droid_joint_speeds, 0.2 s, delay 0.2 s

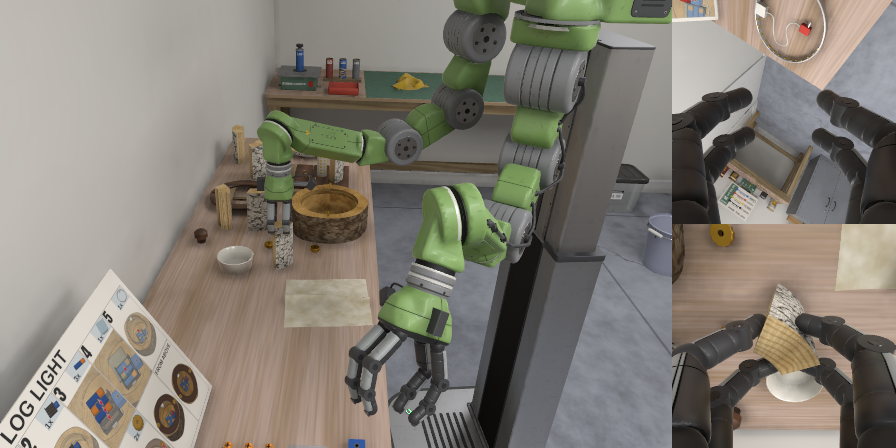R joints -12 7 42 58 130 134 56, 544 -96 109, 0 0 -100, 7 100 0, 20, tips 19 -20 146, 18 17 144, -18 15 144, -18 -9 142. L joints 53 -12 59 78 146 108 108, 407 620 252, 36 46 -81, -87 -14 -47, 51, tips 18 33 147, 18 -33 147, -18 -33 147, -18 33 147. Torso joints 826. Base. Camera 530 1109 779, -9 -87 -48, -100 9 3

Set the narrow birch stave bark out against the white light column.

[0.00, -0.03, 0.16, -0.03, -0.14, 0.20, -0.14, 0.96, -0.004, -0.017, 0.008, 0.000, 0.016, 0.010, 0.000, 0.014, 0.010, 0.000, -0.017, 0.014, 0.00, 0.00, 0.00, 0.00, 0.00, 0.00, 0.00, 0.60, 0.000, 0.000, 0.000, 0.000, 0.000, 0.000, 0.000, 0.000, 0.000, 0.000, 0.000, 0.000, 0.000, 0.000, 0.000, 0.00]
